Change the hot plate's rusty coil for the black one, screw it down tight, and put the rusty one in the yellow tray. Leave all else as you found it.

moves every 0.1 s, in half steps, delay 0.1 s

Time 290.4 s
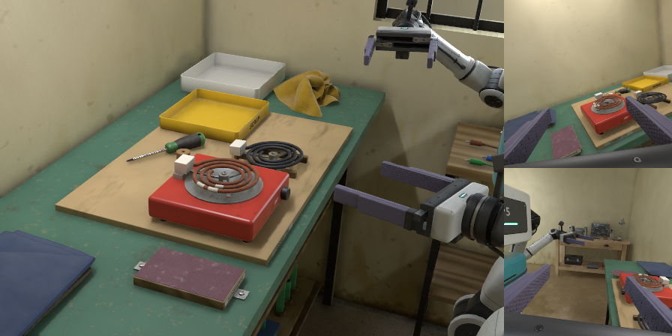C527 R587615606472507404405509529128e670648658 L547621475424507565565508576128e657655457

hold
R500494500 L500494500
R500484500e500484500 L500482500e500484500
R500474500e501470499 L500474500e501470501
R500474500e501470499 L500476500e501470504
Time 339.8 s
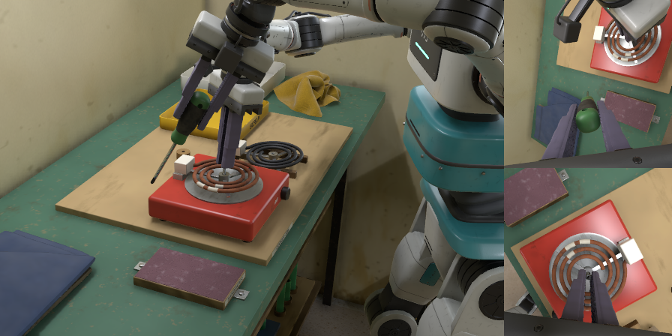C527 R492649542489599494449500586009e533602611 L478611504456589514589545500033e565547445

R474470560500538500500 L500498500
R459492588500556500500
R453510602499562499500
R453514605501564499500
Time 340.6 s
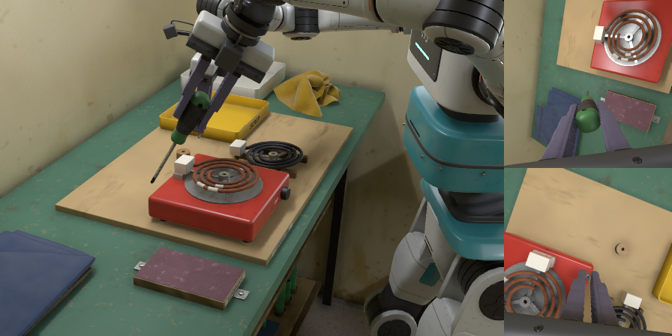C527 R476647579488599504528500596009e534599630 L478611504456589515589545500033e565547445

R463540584501554501500
R471562566501540501500
R483564535501522501500
R494550511
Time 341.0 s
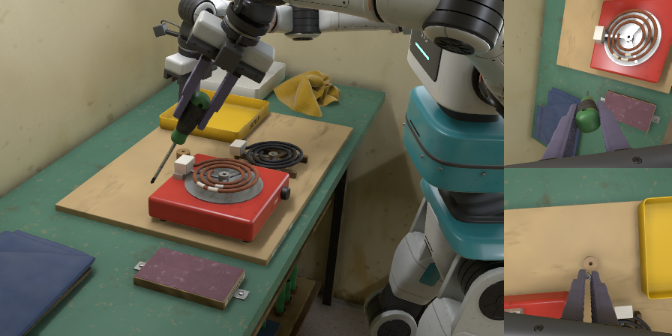C527 R468659596491599508562500579009e535603633 L478611504456589514589545500033e565547445

R500528500
R501508499
hold
hold
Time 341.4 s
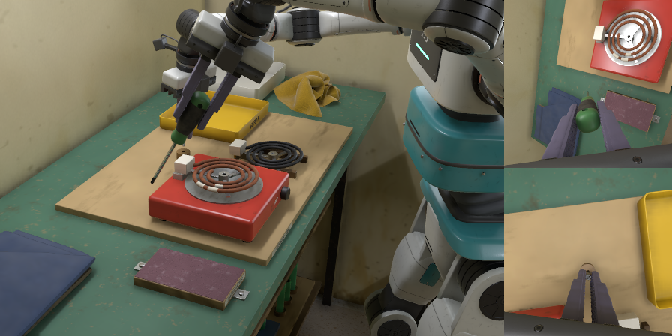C527 R468662596490599508562500579009e536605634 L478611504456589514589545500033e565547445

R500508500499500499500
R499514499
R499516499
R500512500
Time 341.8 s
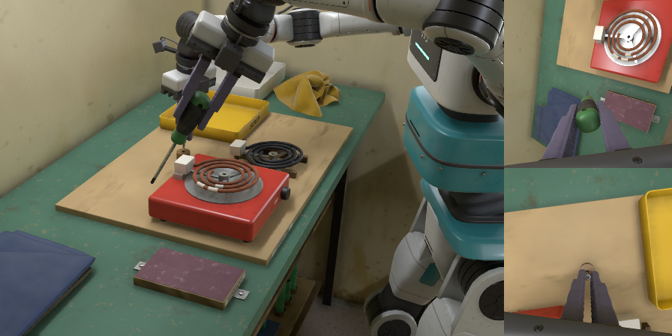C527 R468664596491599507562500579009e536606633 L478611504456589514589545500033e565547445

R500510500
R499510501
R500512500
R500514500
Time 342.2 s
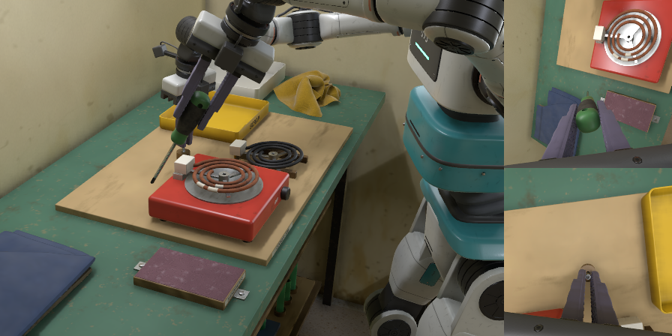C527 R468667596491599507562500579009e536607633 L478611504456589514589545500033e565547445

R500516500
R500516500
hold
R500502500
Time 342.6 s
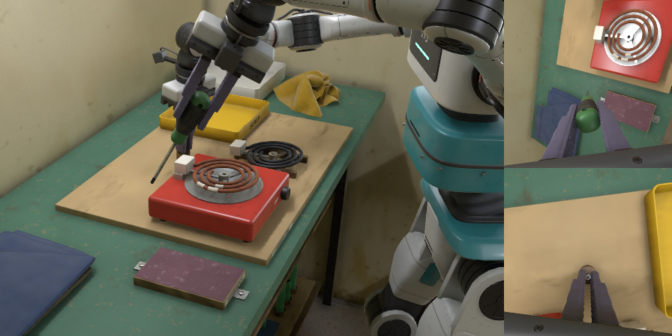C527 R468670596491599508562500579009e536608633 L478611504456589514589545500033e565547445

hold
hold
R500500500500500500511
hold
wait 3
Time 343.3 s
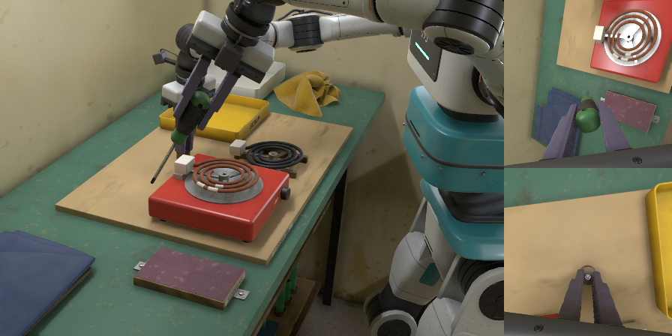C527 R468670596491599507562500579020e536608633 L478611504456589514589545500033e565547445

hold
R501488499
R501466499
R503442483503498506513
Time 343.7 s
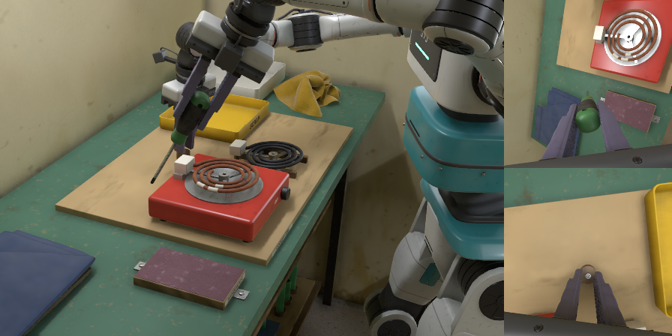C527 R468665596490599508562500579020e536607633 L478611504456589514589545500033e565547445

R507426458507492513500
R511428430512488519525
R514446407515486525500
R516458394518484527521 L500500500501500501500
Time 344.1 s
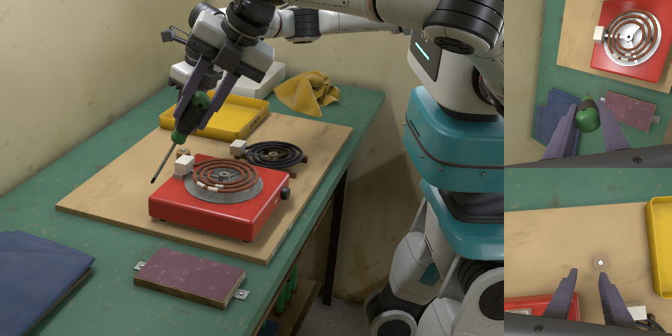C527 R470653582476596514555502583046e534602629 L478611504456589514589545500033e565547445

R518460390517482530500e488492432
R519460392517482530500e490484425
R518462396516482529500e492468428
R513466411513484523500e495464431
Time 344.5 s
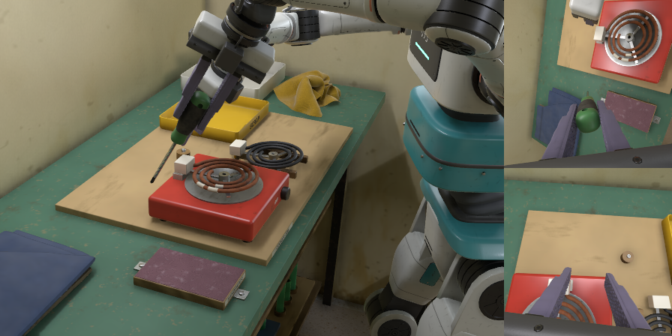C527 R474644558453585521543501590058e532597613 L478611504455588515589545500033e565547445

R511476435509490516500e499470446
R505486462505494511503e500478467
R502494484
hold
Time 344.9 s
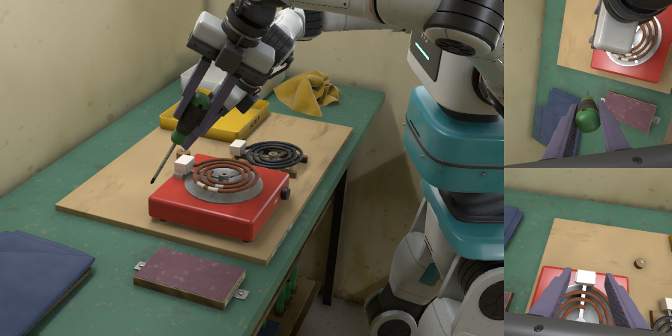C527 R475640549444579523538500593058e532593606 L478611504455588515589545500033e565547445

hold
hold
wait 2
R493522504500500500496
R486544508500500500494
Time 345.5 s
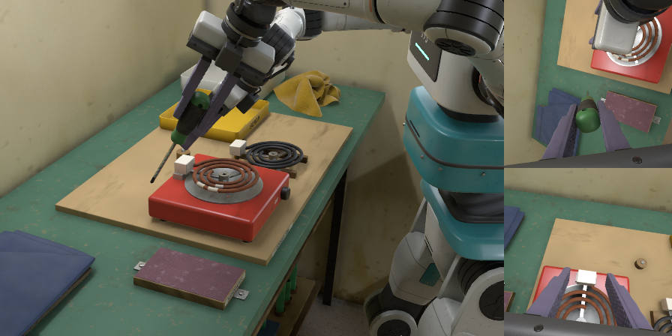C527 R475640549444580523538500593061e532593606 L478611504455588515589545500033e565547445

R481554509
R484554507
R490542504500500500500
R496530501
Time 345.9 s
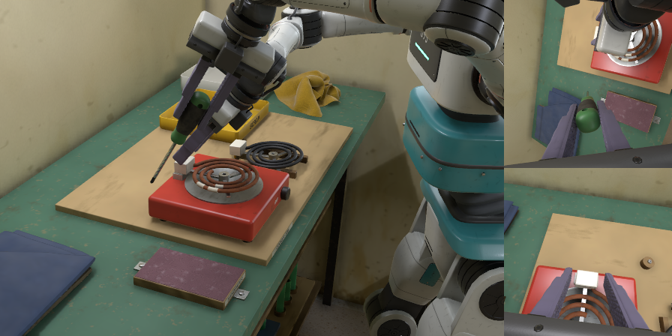C527 R472652550444580523538500592055e532599606 L478611504455588515589545500033e565547445

R500514500
hold
hold
R499500501500500500460
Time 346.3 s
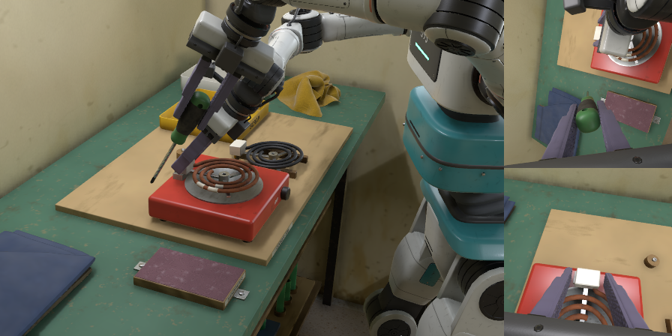C527 R472655550444580523538500593055e532600606 L478611504455588515589545500033e565547445

R499500501500500500460
R500500500500500500460
hold
hold
hold
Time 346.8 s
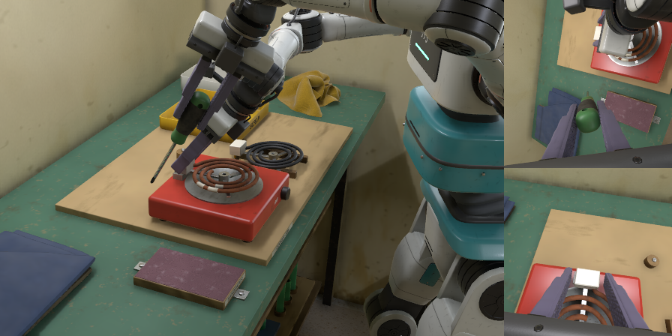C527 R472655551444580523538500593043e532600607 L478611504455588515589545500033e565547445

R500500500500500500460
R500500500500500500490
R500500500500500500490
R500500500500500500490
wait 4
R500496500
R500492500
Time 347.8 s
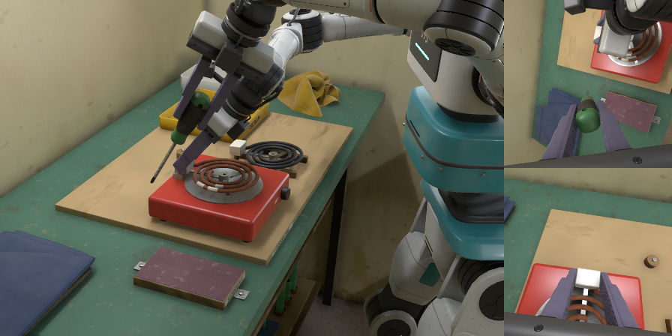C527 R472655550444580523538500592040e532600606 L478611504455588515589545500033e565547445

R500482500
R500472503
R498462518500496500500
R499458540500490500500
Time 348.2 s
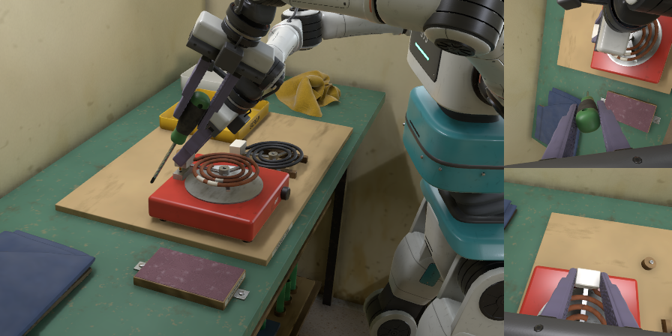C527 R471649552444579522537500593040e532597609 L478611504455588515589545500033e565547445

R498472574500482500500
R494490602500476500500
R493502616500474500500
R496506616500474500500
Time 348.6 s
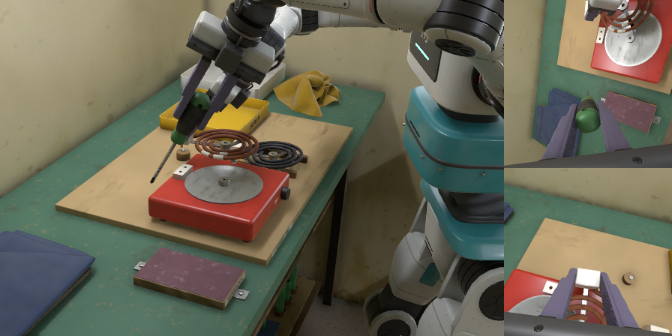C527 R470646572440579512521500598040e535596635 L478611504455588515589545500033e565547445

R498506615500472500500
R496506616501472501500
R495506617500474503500
R495504617499474501500e587488605
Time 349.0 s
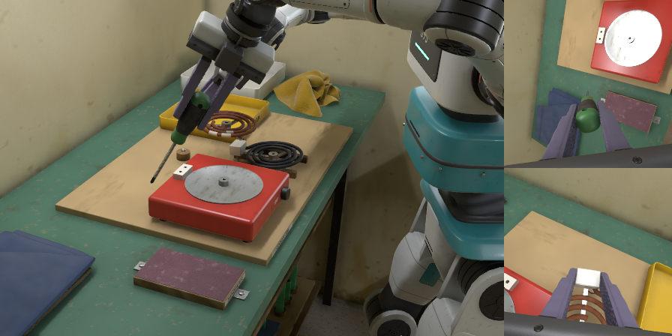C527 R469648597437578499499501600040e549597663 L478611504455588515589545500033e565547445

R496504616500472500500
R496506616501472501500
R496506616501474501500
R496506616501474501500
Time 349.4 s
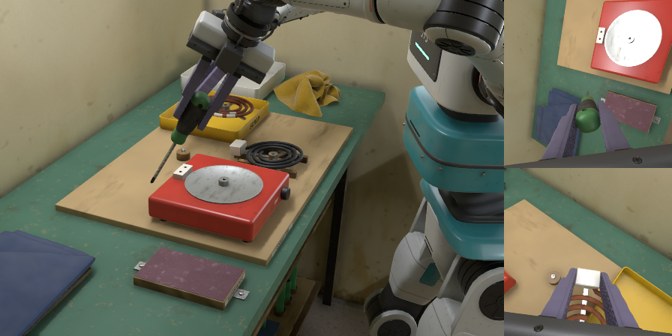C527 R468649623438577486479501598040e569594680 L478611504455588515589545500033e565547445

R498510612501472501500
R500518602501474501500
R499528566501484501500
R499534528
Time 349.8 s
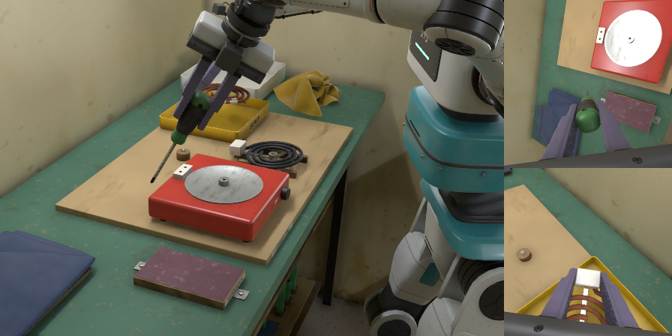C527 R468654644440576475462501592040e579595685 L478611504455588515589545500033e565547445

R500524506503498500500
hold
hold
hold
hold
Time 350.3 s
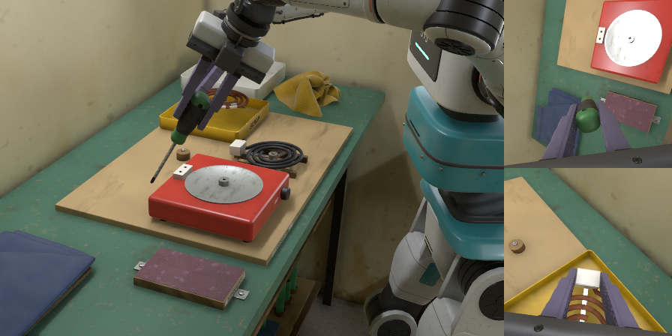C527 R468656644440576475461500592040e579595685 L478611504455588515589545500033e565547445

hold
R501498499
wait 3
R501516501
R501534501500500500500e499504499
R500544500499500501500e494506497
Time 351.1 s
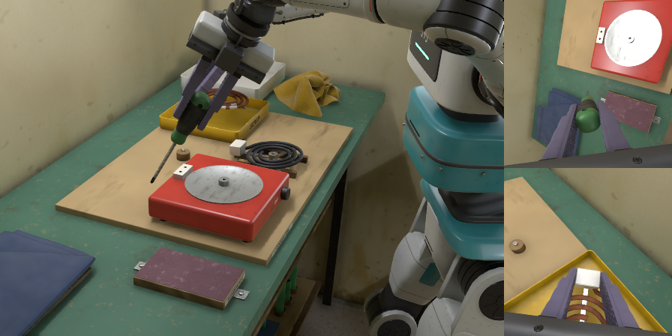C527 R468659644440576475461500592040e579596685 L478611504455588515589545500033e565547445

R499542501
R500534500
R500522500501500501516
R500512500
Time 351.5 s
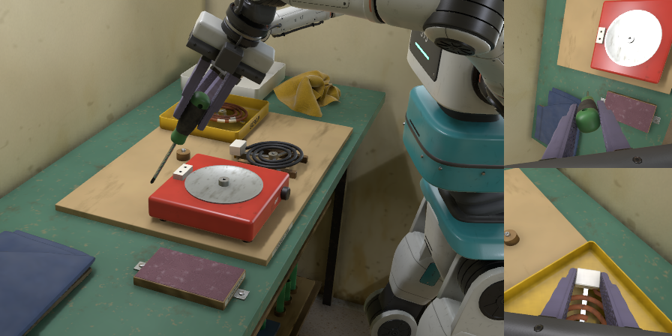C527 R468667644439575475461500592040e578598684 L478611504455588515589545500033e565547445

hold
hold
hold
hold
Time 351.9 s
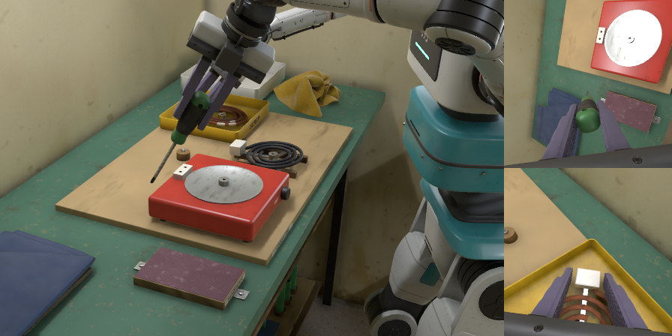C527 R468668645439575475461499592056e578598684 L478611504455588515589545500033e565547445

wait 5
R501500501
hold
hold
hold
R500480500
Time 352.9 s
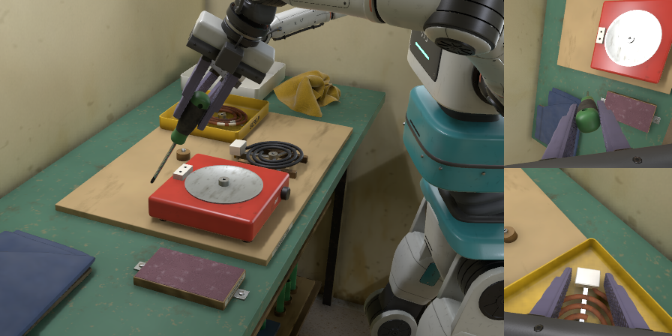C527 R468668645439575475461499592056e578598684 L478611504455588515589545500033e565547445

R503458497
R512440481500508497500
R527436461499520493503
R544456439500530492500
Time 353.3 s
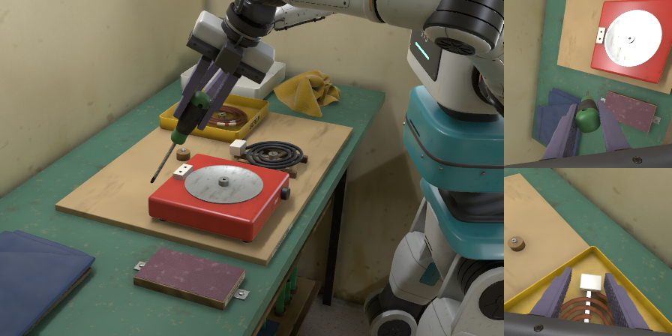C527 R471657640439576479468500595056e580595685 L478611504455588515589545500033e565547445

R558484424500538489500
R562498417500542489500
R562500417500544489500
R562500417500544489500e424504456
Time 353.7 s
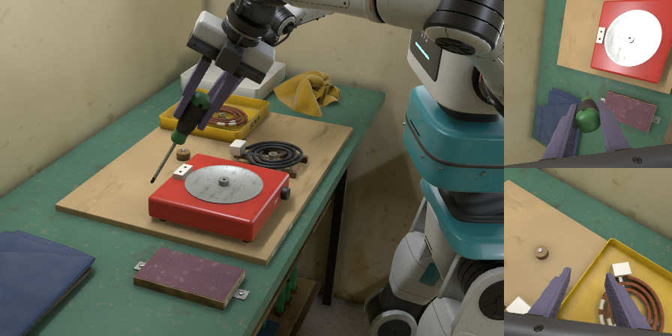C527 R484655623442581498497501600059e572596681 L478611504455588515589545500033e565547445

R562500417500544489500
R562500420500542489500
R560500427499540490500
R547500445500532492500
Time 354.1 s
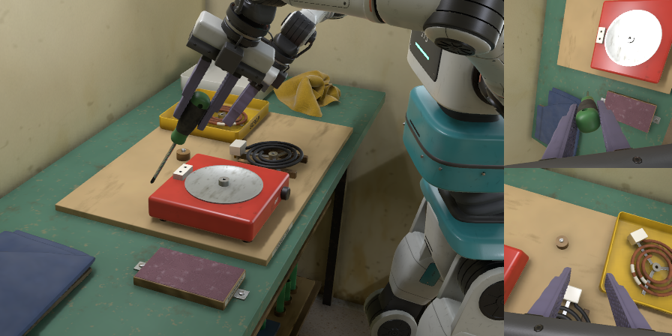C527 R497654605450585515529500596059e553598667 L478611504455588515589545500033e565547445

R531502463500520494500
R516502482499510496500
hold
hold
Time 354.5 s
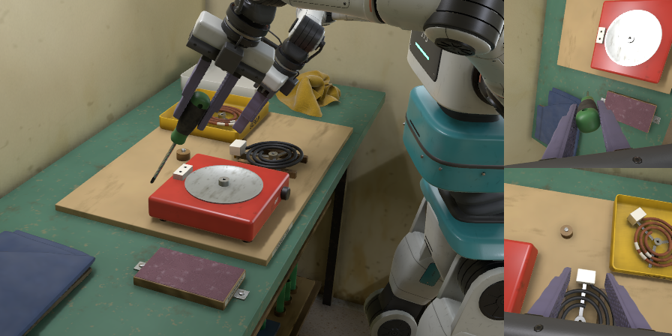C527 R502654600454587520538499593059e548599661 L478611504455588515589545500033e565547445

hold
R491524503
R486546505500500500496
R486556505
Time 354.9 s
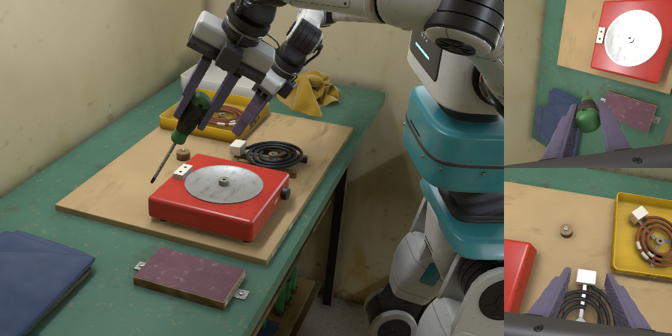C527 R500659601454587520538499593059e549601661 L478611504455588515589545500033e565547445

R489554502
R494544503
R499530501
R500514500
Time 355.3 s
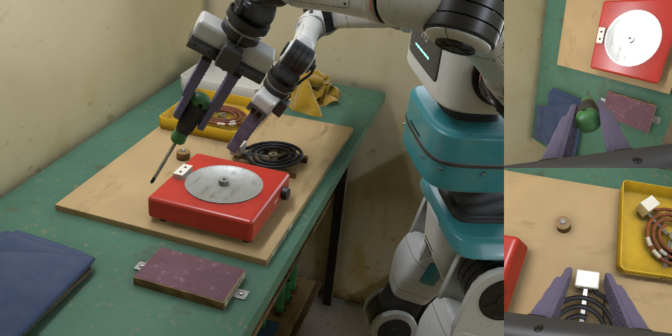C527 R498669602454587520538499593055e550606660 L478611504455588515589545500033e565547445

R500504500
hold
R500500500500500500460
R500500500500500500460
R500500500500500500460
R500500500500500500460
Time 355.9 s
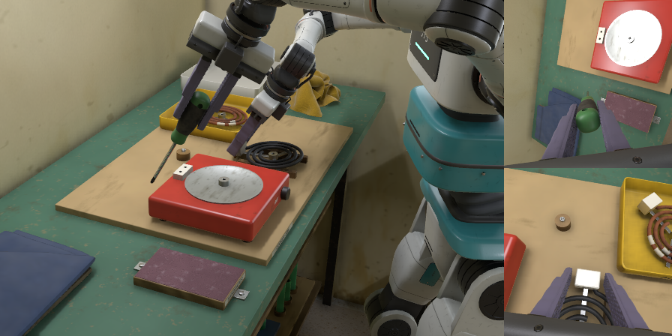C527 R498670601454587520538499593040e550606660 L478611504455588515589545500033e565547445

R500500500500500500490
R500500500500500500490
R500500500500500500490
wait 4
R500476500e496480501
R500448500
R496416493
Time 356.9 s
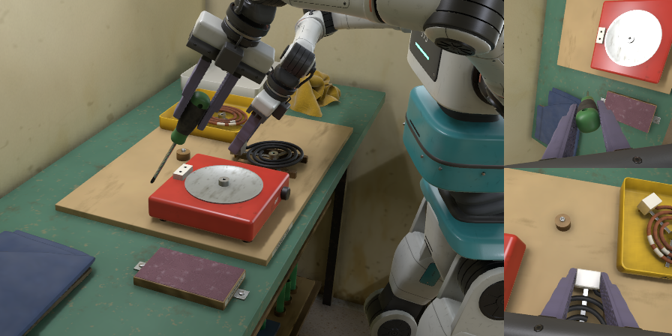C527 R498666602454586520538499593040e549602661 L478611504455588515589545500033e565547445

R489402480
R472418447501500501500
R456450415
R447478396501500504500
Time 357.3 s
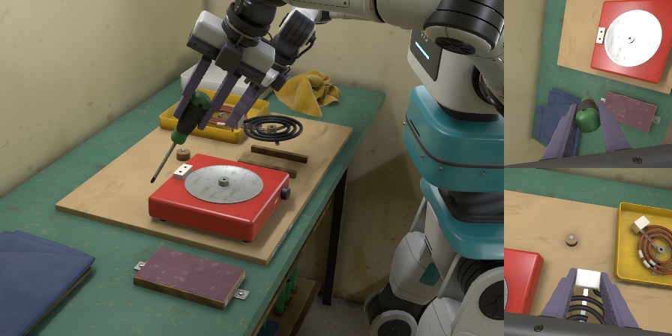C527 R493648591454586520538498593040e541596650 L478611504455588515589545500033e565547445

R443492392500500506500
R443498392500500506500
R441498391500498506500
R443498392
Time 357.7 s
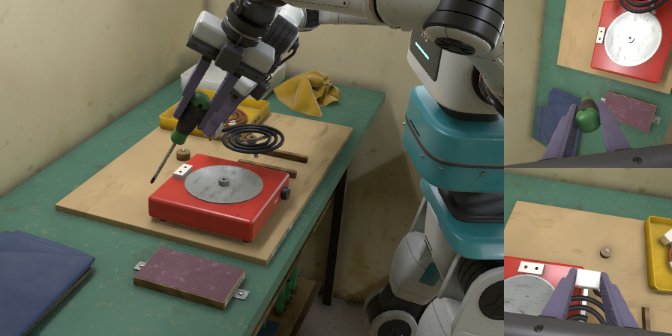C527 R480647567451584521538499592040e532595625 L478611504455588515589545500033e565547445

R448502401498498504500
R463512428498500504500
R477520461
R489516485
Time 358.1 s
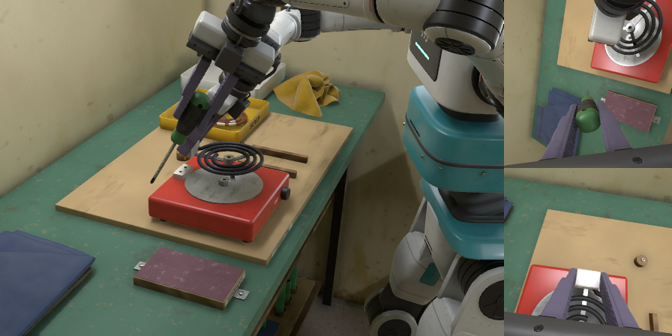C527 R472649552449583522539499592040e532595607 L478611504455588515589545500033e565547445

R497506497499498501500
hold
hold
R500506500
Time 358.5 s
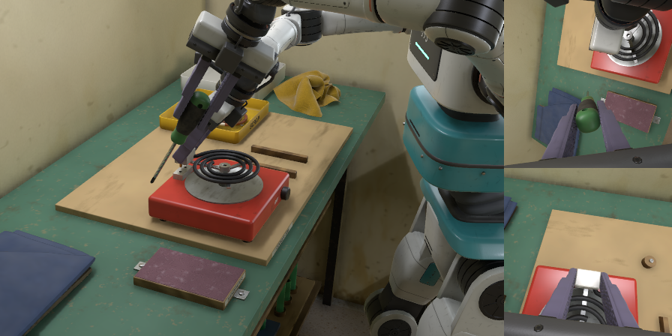C527 R471650551448583521538500593040e532596607 L478611504455588515589545500033e565547445

R500512500
R500514500
R500512500
R500512500
